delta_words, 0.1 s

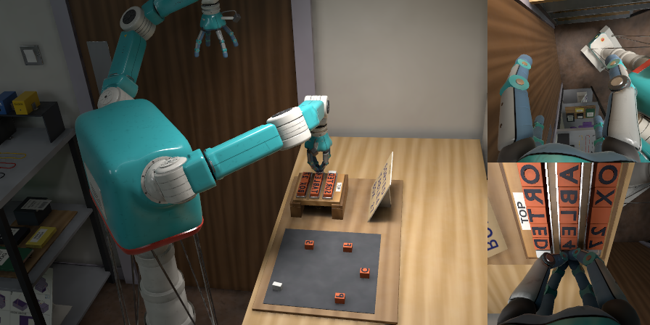R 135 993 1651, 0 100 0, -52 0 85, 0, tips 0 -5 124, 7 0 124, 0 6 123, -7 0 123. L -167 674 1961, 0 100 0, 44 0 -90, 126, tips 0 73 123, 73 0 123, 0 -73 123, -73 0 123. Base. Camera 1092, -5 50 87, 99 11 0

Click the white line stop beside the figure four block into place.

R up 9 away 1 tipaway 0t500511494i484500491m500485491r515500491 L right 2 away 1 B500500500
